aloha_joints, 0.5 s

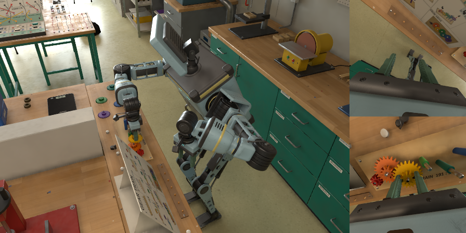R joints 119 14 -90 99 -89 90 -88, 452 2 70, 0 0 -100, -12 -99 0, 33. L joints 147 83 -94 128 -71 107 -114, 345 383 195, 0 0 -100, 31 -95 0, 60. Torso joints 399. Base. Camera 777 1168 1131, -34 -71 -62, -90 44 -1
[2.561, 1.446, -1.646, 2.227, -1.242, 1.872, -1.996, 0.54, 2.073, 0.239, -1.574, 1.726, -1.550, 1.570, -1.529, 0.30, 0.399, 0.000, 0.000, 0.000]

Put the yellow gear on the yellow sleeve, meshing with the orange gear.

[2.561, 1.445, -1.646, 2.227, -1.242, 1.872, -1.996, 0.54, 2.071, 0.239, -1.575, 1.726, -1.553, 1.567, -1.529, 0.43, 0.399, 0.000, 0.000, 0.000]
